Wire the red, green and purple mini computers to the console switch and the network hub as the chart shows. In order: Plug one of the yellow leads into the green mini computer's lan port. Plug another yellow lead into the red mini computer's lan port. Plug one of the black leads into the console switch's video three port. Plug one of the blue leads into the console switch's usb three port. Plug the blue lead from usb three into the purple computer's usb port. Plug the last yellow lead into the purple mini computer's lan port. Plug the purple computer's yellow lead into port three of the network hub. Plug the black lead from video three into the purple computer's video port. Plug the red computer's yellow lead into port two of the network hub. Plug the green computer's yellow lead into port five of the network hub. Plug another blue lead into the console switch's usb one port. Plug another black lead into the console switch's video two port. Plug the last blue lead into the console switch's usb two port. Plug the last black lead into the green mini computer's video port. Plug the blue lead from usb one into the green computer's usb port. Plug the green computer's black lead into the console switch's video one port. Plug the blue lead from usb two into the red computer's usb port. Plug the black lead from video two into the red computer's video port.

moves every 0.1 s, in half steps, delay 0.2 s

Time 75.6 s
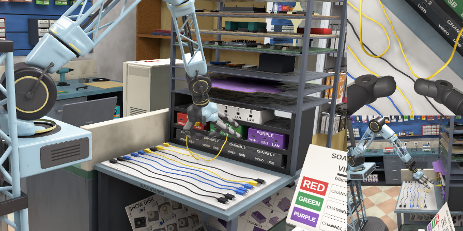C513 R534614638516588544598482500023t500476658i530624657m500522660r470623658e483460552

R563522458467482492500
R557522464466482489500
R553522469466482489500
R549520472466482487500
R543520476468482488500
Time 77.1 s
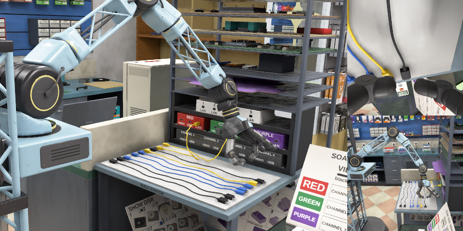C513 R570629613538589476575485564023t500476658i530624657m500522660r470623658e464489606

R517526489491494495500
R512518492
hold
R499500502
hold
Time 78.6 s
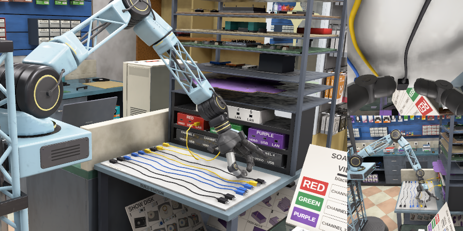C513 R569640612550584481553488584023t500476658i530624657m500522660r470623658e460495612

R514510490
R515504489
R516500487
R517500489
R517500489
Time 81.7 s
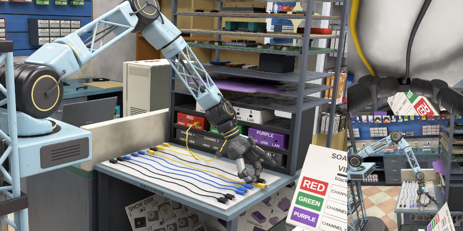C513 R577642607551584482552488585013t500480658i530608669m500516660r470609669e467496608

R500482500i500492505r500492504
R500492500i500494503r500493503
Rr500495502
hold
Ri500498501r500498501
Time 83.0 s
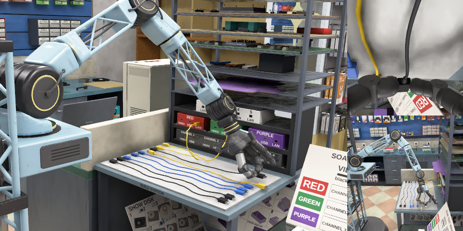C513 R577638607551584481552488585013t500480658i530595676m500516660r470595676e467494607

R495452502
R490442505500496500500
R481432510501486498500
R471430515501476498500
R462440520499468497500t500505497m500491495
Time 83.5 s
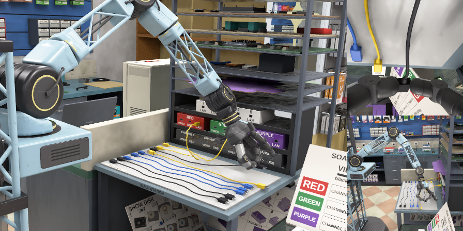C513 R575626608552584484548487587013t500480658i530595676m500516660r470595676e462483603

R460456521498466499500t500506497m500490494
R457472522498466499500t500507497m500488494
R459478523501466498500t500508496m500487493
R459486523501466498500m500486492
R459492523498466499500t500509495i500499500m500485492
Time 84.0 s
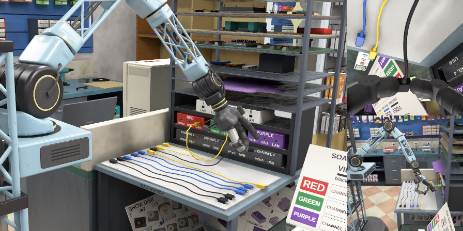C513 R565615614556583500519487597013t500480658i530595676m500516660r470595676e453470597

R458498525498466499500
R460502526501466498500
R460504526501464498500
R463506524501464498500
R462508526501466498500
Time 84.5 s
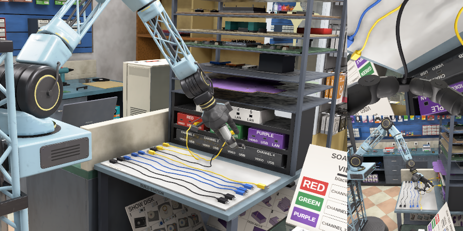C513 R554614621555582517488488598013t500480658i530594677m500516660r470595676e449465595

R462512526500466500500
R464514527500466500500
R468516527501464498500
R470518529501464498500
R470520529500464500500
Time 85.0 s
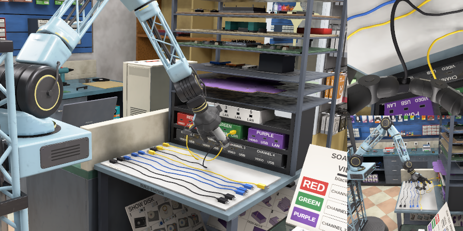C513 R545617629548581533457489590013t500480658i530594677m500516660r470595676e449465594

R474520529500466500500
R478520530501466498500
R481522533501466498500
R487524534501466498500
R500522534500470500500
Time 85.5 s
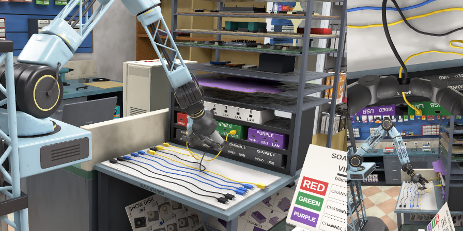C513 R538622636539580545434490574013t500480658i530594676m500516660r470595676e452467595

R510520536500476500500
R528524545500486500500
R541528554
R548526555t500509496m500487493
R543522551t500510495m500485492
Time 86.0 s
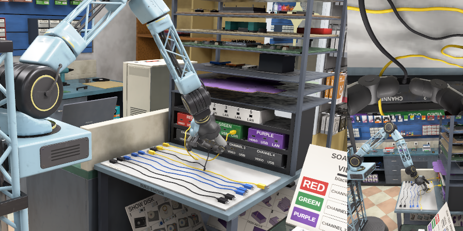C513 R542629648529580552420491559013t500480658i530594677m500516660r470595676e462476597

R536518540
R529516537
R525512529
R519510522t500507496m500488494
R510506512t500505497i500499500m500492496r500499501
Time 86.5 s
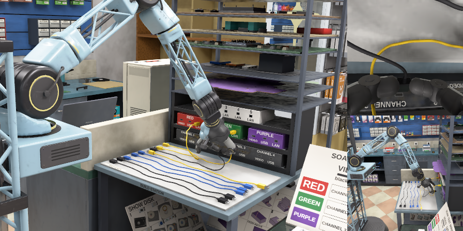C513 R551633659529580552420491559012t500480658i530594677m500516661r470595676e468483599

Rr500499500
hold
Ri500501500
hold
R508500507502498501500
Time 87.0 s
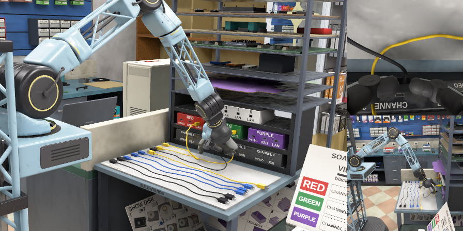C513 R553634661529580552420491559013t500480658i530593677m500516661r470593676e470485599

R514498514501496503500
R520500516500496504500
R520498516500498504500
R512500513501498503500
R506500507
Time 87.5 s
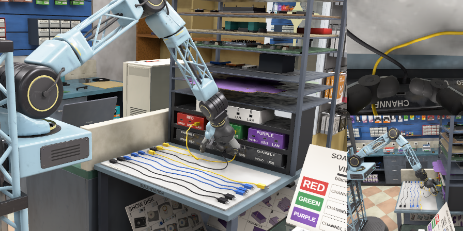C513 R556634664526581553419488557012t500480658i530594677m500516661r470594676e474487597

R505500504
R505498504
R504498506
R504500506
Rt500506497m500490495r500501500
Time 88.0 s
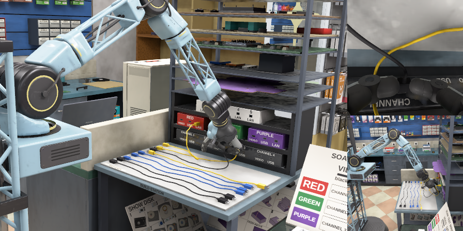C513 R557634665526580554419488557012t500480658i530594677m500516661r470594676e475488597

R503500503t500507497m500489494
Rt500508496m500487493
Rm500486493
Rt500511494i500502499m500482490r500501500
R504500506t500516491m500474484r500502499
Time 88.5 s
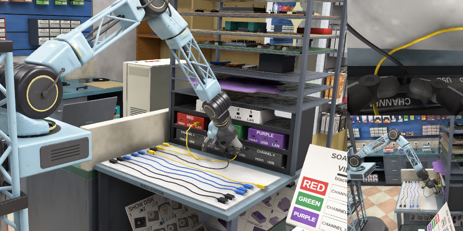C513 R558634666526580554419488557013t500480658i530594677m500516661r470595676e475489597

R507498509500498500500t500517490m500473482r500501500
R509498510502496501500t500518490i500500499
R511498511502496501500i500499500m500472482r500499500
R512496513501494498500
R513496516501494498500
R511500515
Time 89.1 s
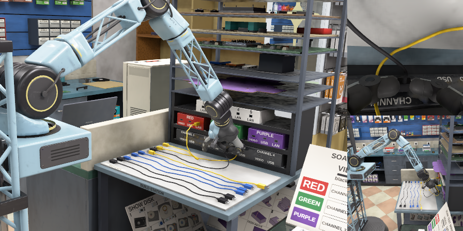C513 R559634666524580555417488554012t500481658i530595676m500516661r470595676e476489597

R511500517
R514500520
R516502521
hold
R514502518500498500500
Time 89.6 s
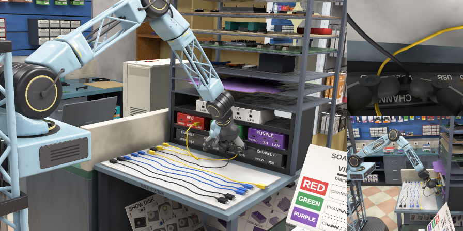C513 R559633667523580555416488553013t500481658i530595676m500517661r470595676e476490597

hold
hold
R507500509
R501500503m500471482
R502502501t500513493i500508497m500478487r500508497
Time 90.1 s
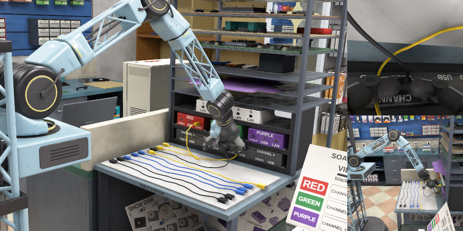C513 R559633667523580555416488553013t500481658i530595676m500517661r470595676e476490597

R502502501t500504497i500520489m500491495r500520489
Rt500498499i500523486m500501498r500523486
Rt500497500i500518488m500503499r500518488
Rt500497500i500514489r500514489
R500500500
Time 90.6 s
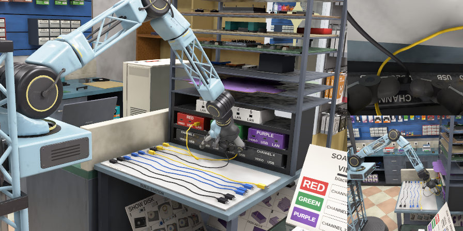C513 R560633667523580555416488553014t500480657i530617664m500518660r470617664e477490597

R496496494t500497500m500502500
R492490488t500497500
R489484483m500502500
R489480479
R485476473
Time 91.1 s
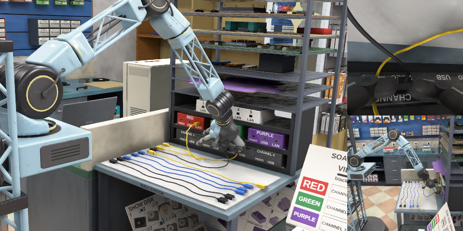C513 R558632665523580555416488553021t500477658i530625657m500521660r470625657e476487596

R484474470
R488482481
hold
hold
R500500500
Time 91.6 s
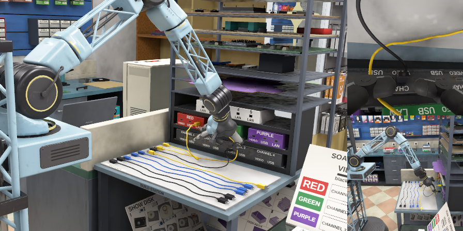C513 R555627660523580555416488553022t500476658i530625657m500522660r470625657e473481593

hold
hold
hold
R491494490
R483490478
R475484471
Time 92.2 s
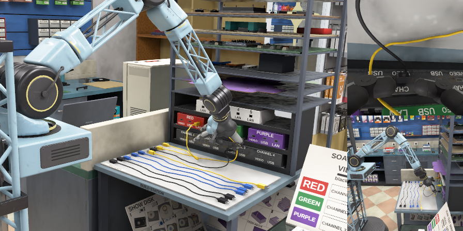C513 R555627660523580555416488553022t500476658i530625657m500522660r470625657e473481593

R472484468
R467482462
R465480457500502500500
R465474452499508502500e469460486
R465472450499514502500
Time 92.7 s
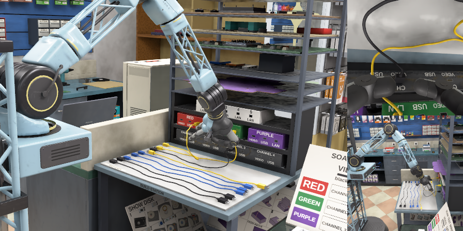C513 R548623651523580555416488553022t500476658i530625657m500522660r470625657e469473588

R471474446499522502500
R478480445499530502500
R485486445499534502500
R487490450499534502500
R493494452497536501500
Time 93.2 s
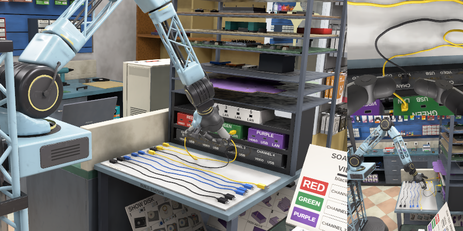C513 R541617639531580551425487565022t500476658i530625657m500522660r470625657e461464586

R494496453497536501500
R496498454497536501500
R498500454499534502500
R501502458499534502500
R503504458497536501500
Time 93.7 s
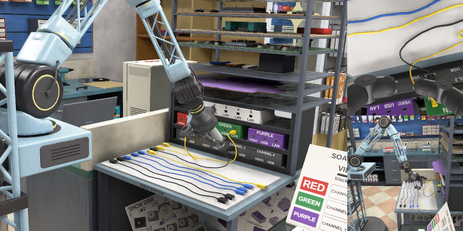C513 R539616626544581539450486585022t500476658i530625657m500522660r470625657e451460588

R503504458497536501500
R503506458498536499500
R506508457500536500500
R507510460499534502500
R511512461497534501500
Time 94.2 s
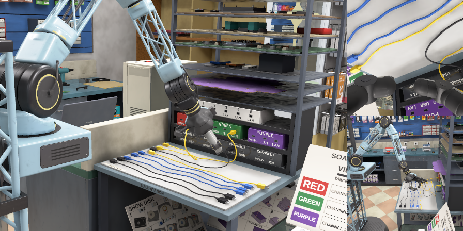C513 R540617613553582522482486597022t500476658i530625657m500522660r470625657e442462595

R511514459497536501500
R511516461497536501500
R512516462500534500500
R515520461499534502500
R519524462497534501500
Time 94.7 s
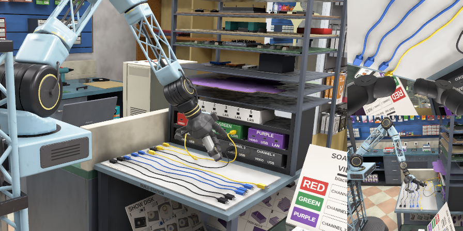C513 R543620602555583504514486598022t500476658i530625657m500522660r470625657e440468601

R520526465497534501500
R519530467499532502500
R522530470500528500500
R524532475500524500500
R524534483500516500500
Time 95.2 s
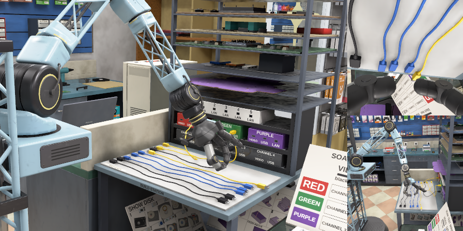C513 R548627592553584487543487589022t500476658i530625657m500522660r470625657e444477607

R520532486499508502500
R514520490
R504508495
hold
hold
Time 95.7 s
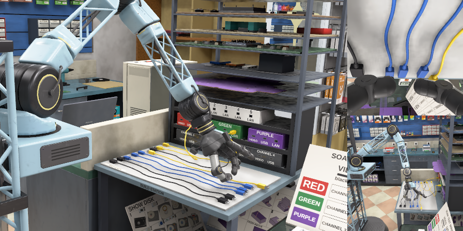C513 R552634588550584482552488585022t500476658i530625657m500522660r470625657e450483609

R499510504
R495522507
R494528510
R494528510500502500500
R499526504
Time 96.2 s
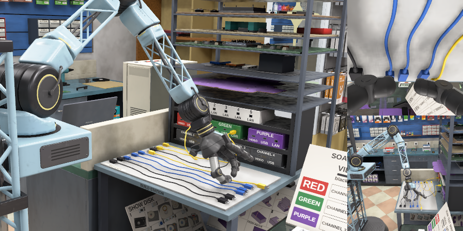C513 R552637589550584482552488585022t500476658i530625657m500522660r470625657e450484611

R503522497
R512514492
R515508489
R519504490
R519502490
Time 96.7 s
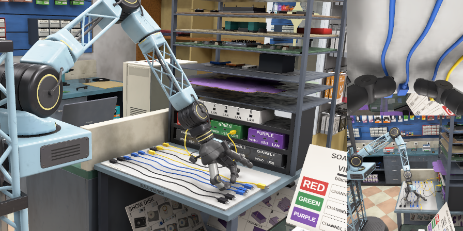C513 R553643589550584481552488584022t500476658i530625657m500522660r470625657e453490613

R519502488t500500501
R519502488
R517502489
R514504492t500499502
hold
